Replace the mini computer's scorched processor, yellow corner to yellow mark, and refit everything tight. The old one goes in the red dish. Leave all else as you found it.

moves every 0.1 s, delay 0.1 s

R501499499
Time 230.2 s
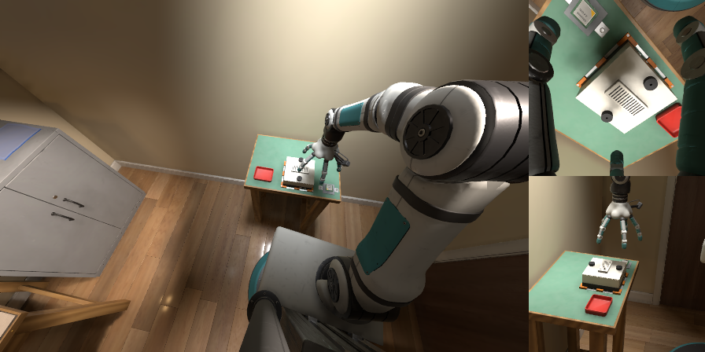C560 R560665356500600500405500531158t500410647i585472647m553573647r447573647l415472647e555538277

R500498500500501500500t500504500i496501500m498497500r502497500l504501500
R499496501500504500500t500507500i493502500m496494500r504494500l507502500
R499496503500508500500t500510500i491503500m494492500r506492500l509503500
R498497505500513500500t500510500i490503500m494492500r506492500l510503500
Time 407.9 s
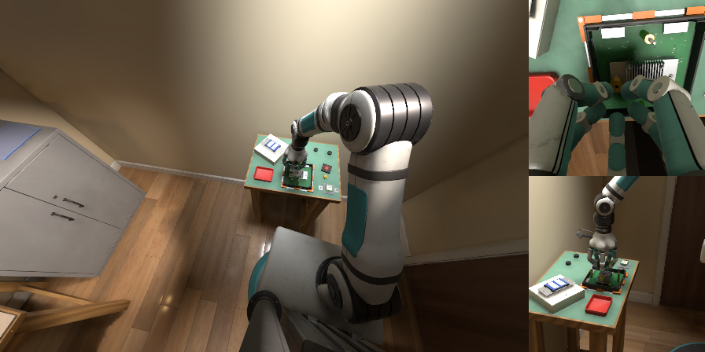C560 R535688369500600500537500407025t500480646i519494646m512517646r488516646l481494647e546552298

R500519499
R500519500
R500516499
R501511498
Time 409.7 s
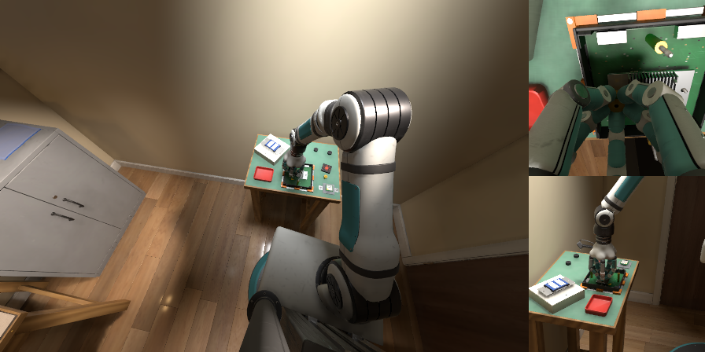C560 R535699368500600500537500407014t500485647i514495646m509511647r491512647l486495647e545557304

Rt500513493i484505490
hold
Ri484504490
hold
R501498499500498500500
R501498499500488500500
R501498499500476500500m489487490r511487490l517505490
R500498499500463500500
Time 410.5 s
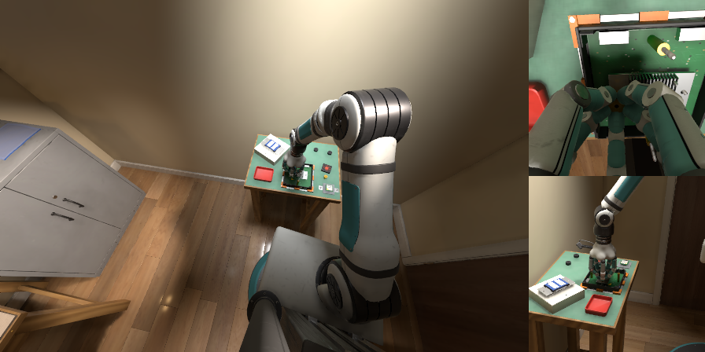C560 R535699368500600500544500410012t500486646i513496646m508511646r491511646l487496646e545557304

R500498499500453500500
R501498499500448500500
R501498499500446500500
R501498499500446500500
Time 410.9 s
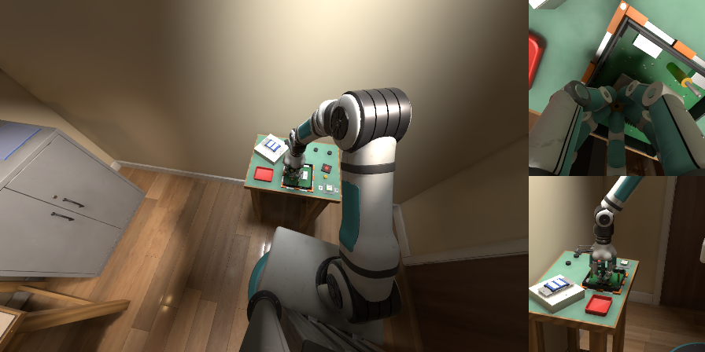C560 R535699368500600500589500454012t500486646i513496646m508511646r491511646l487495646e545557304

R501498499500446501500i484503491r511488490
R501498499500446501500
R500499499500446500500
R500499499501447500500
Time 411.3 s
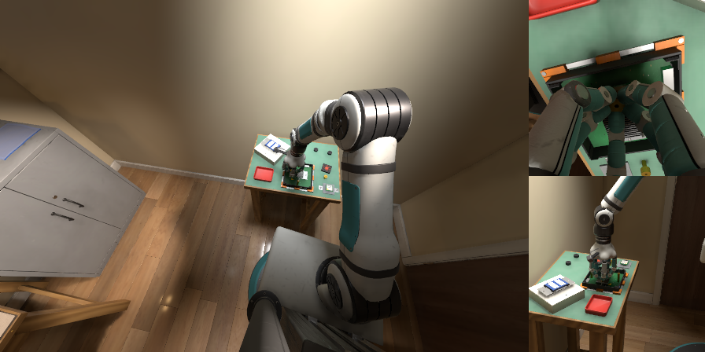C560 R535699368499600500598501521012t500486646i514496646m508511646r491511646l487495646e545557304

R501498499500447500500
R501498499500446500500
R500499499500446500500
R500499499501446500500
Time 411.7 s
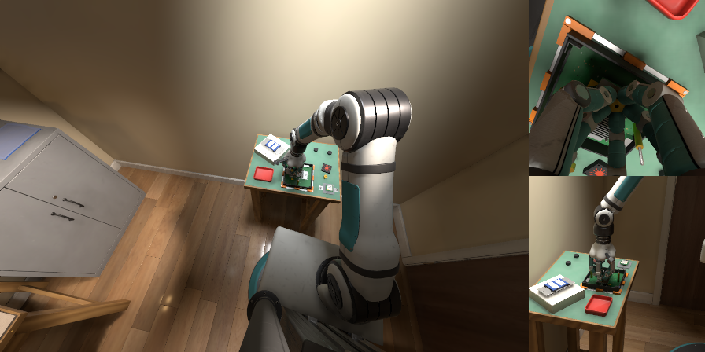C560 R535699368500600500545500589012t500486646i514496646m508511646r492511646l487495646e545557304

R500499499501446500500
R501498499500447500500i484502491m490486490l516507490
R501499499500447500500
R500499499500446500500
